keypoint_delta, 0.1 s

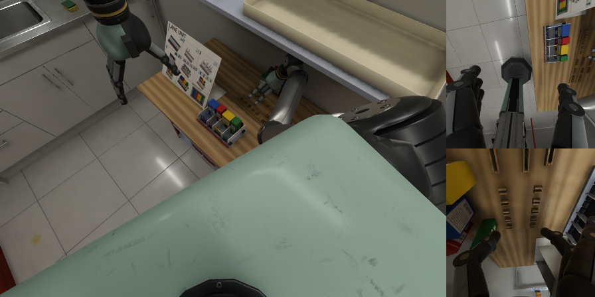R 222 682 637, -24 94 23, -73 -2 -69, 69, tips 0 -44 145, 23 103 129, 0 43 147, -23 102 129. L -190 316 327, 0 100 0, 86 0 52, 126, tips 0 76 145, 23 -74 147, 0 -74 147, -23 -74 147. Base. Head -31 66. Camera 819, 0 91 40, 100 0 0

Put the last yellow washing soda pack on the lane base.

R559499507495495511489495505t500500500i500499500m500500500r500500500 L500500500 B500500500
